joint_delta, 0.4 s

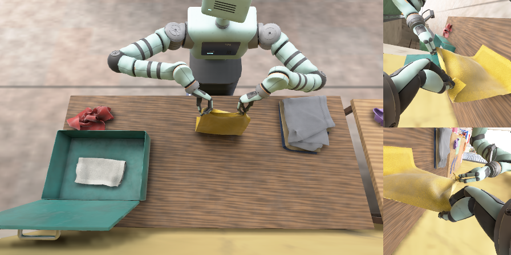R joints 93 76 -59 134 78 -56 4, 492 -85 289, 78 0 -62, 0 100 0, 0, tips 12 29 105, 17 37 97, 4 38 96. L joints 79 58 -31 119 116 -93 6, 481 91 290, 42 0 -91, -3 100 -1, 0, tips 10 -35 104, 17 -34 102, 4 -44 105. Torso joints 183. Base. Camera 854 -129 1135, -33 -1 -94, -1 100 -1

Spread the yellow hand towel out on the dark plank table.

R454463481435454543443500t499508498i500495497m499495497 L460463491445446519430500t507468481i498515490m500513493 B500500500
